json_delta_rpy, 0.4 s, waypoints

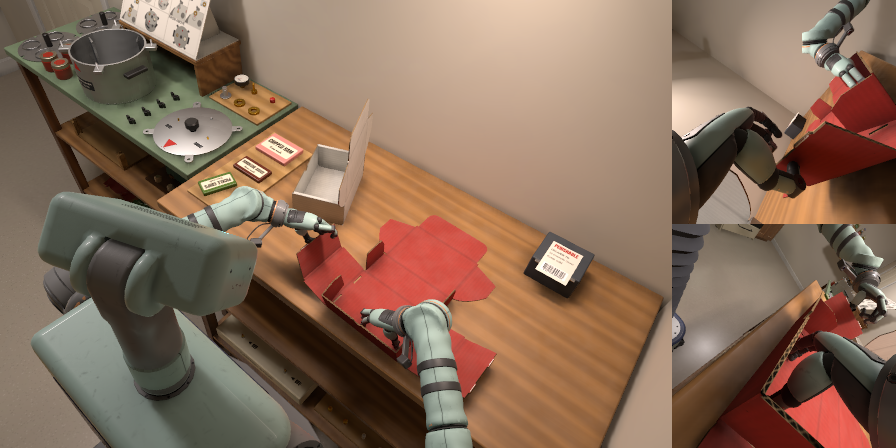R 444 -42 14, 14 2 -99, -5 100 1, 77, tips 14 -6 104, 17 83 105, 3 84 105. L 512 184 104, 40 -47 -78, -33 73 -60, 26, tips 13 -12 90, 13 -66 91, 5 -37 62. Base. Camera -64 -301 1005, 52 42 -75, 65 -76 4

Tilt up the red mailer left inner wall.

{"right": {"position": {"x": 0.6, "y": -0.7, "z": -8.8}, "rotation": {"roll": -0.9, "pitch": 0.1, "yaw": 0.0}, "grip": 0.94, "thumb": {"thumb_x": -0.5, "thumb_y": 0.5, "thumb_z": 0.1}, "index": {"index_x": 0.8, "index_y": 0.9, "index_z": -0.1}}, "left": {"position": {"x": 1.4, "y": -24.1, "z": 20.2}, "rotation": {"roll": 0.0, "pitch": 0.1, "yaw": 0.0}, "grip": 0.31, "thumb": {"thumb_x": 2.0, "thumb_y": -1.0, "thumb_z": 0.1}, "index": {"index_x": 0.3, "index_y": -0.2, "index_z": 0.2}, "middle": {"middle_x": -0.2, "middle_y": 0.0, "middle_z": 0.5}}, "base": {"forward": -0.1, "left": 0.0, "turn_left": 0.0}}
